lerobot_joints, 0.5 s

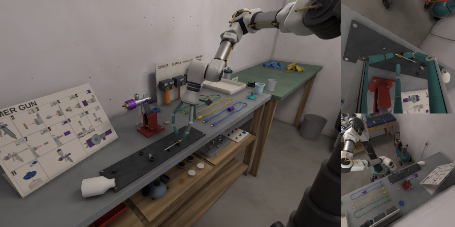R joints 25 90 -62 127 58 -45 22, 418 -411 63, 28 13 -95, 86 41 31, 34, tips 0 -23 200, 21 12 199, -20 12 199. Torso joints 502. Base. Camera 671 247 530, -26 -85 -46, -95 30 -2
{"j1.pos": 25.3, "j2.pos": 90.4, "j3.pos": -61.9, "j4.pos": 127.4, "j5.pos": 57.8, "j6.pos": -44.7, "j7.pos": 22.5, "grip.pos": 19, "thumb_x.pos": 0.0, "thumb_y.pos": -22.8, "thumb_z.pos": 199.7, "index_x.pos": 20.7, "index_y.pos": 12.0, "index_z.pos": 199.5, "middle_x.pos": -20.5, "middle_y.pos": 11.6, "middle_z.pos": 199.4, "t1.pos": 502.4, "forward.pos": 0.0, "left.pos": 0.0, "turn_left.pos": 0.0}

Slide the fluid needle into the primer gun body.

{"j1.pos": 24.3, "j2.pos": 86.7, "j3.pos": -62.6, "j4.pos": 124.3, "j5.pos": 54.9, "j6.pos": -44.5, "j7.pos": 23.1, "grip.pos": 14, "thumb_x.pos": 0.0, "thumb_y.pos": -20.4, "thumb_z.pos": 199.2, "index_x.pos": 18.1, "index_y.pos": 10.7, "index_z.pos": 198.9, "middle_x.pos": -17.8, "middle_y.pos": 10.6, "middle_z.pos": 198.8, "t1.pos": 502.3, "forward.pos": 0.0, "left.pos": -0.1, "turn_left.pos": 0.0}
